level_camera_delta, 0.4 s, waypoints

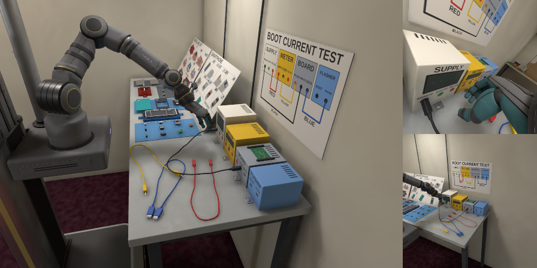R 26 455 859, 27 95 14, 62 -6 -78, 22, tips 12 22 104, 18 56 105, 4 56 105. Base. Camera 541, 1 49 87, 100 -2 0

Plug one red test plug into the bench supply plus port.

R480497433500436499500t501501499i500500500 B500500500
